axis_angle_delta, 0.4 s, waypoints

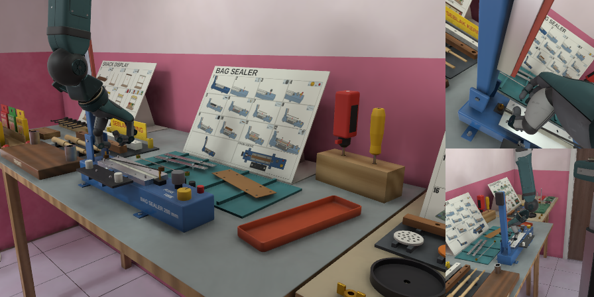R 422 -248 893, 15 14 -98, 60 -80 -2, 11, tips 17 29 106, 18 66 108, 6 44 74. Base. Camera -499 -459 1138, 96 -5 -26, -6 -100 -1

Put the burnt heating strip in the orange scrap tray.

position: 1.3 2.6 -0.9; rotation: 0.01 0.01 1.00 3.5; gripper: 1.1; thumb: 0.0 0.0 0.0; index: 0.0 0.0 0.0; middle: 0.0 -0.1 0.0
base: 0.0 0.0 0.0
